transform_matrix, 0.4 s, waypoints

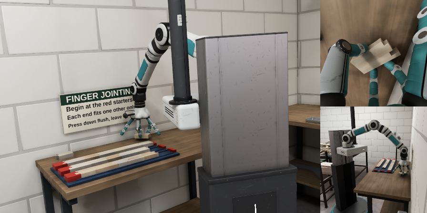R 651 259 37, 0 0 -100, 90 -44 0, 47, tips 0 -31 147, 107 -35 134, 18 26 147, -18 26 147, -106 -34 135. Base. Camera -995 413 439, 98 -16 -15, -17 -98 -7
matrix: 0.440 0.898 -0.001 0.651 0.898 -0.440 -0.001 0.259 -0.001 -0.001 -1.000 0.037; gripper: 0.047; thumb: 0.000 -0.031 0.147; index: 0.107 -0.035 0.134; middle: 0.018 0.026 0.147; ring: -0.018 0.026 0.147; little: -0.106 -0.034 0.135
base: 0.000 0.000 0.000

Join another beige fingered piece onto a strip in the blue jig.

matrix: 0.361 0.933 -0.001 0.620 0.933 -0.361 -0.002 0.254 -0.002 -0.001 -1.000 0.067; gripper: 0.033; thumb: 0.000 -0.026 0.145; index: 0.104 -0.034 0.136; middle: 0.017 0.022 0.146; ring: -0.018 0.023 0.145; little: -0.101 -0.032 0.139
base: 0.001 0.000 0.001
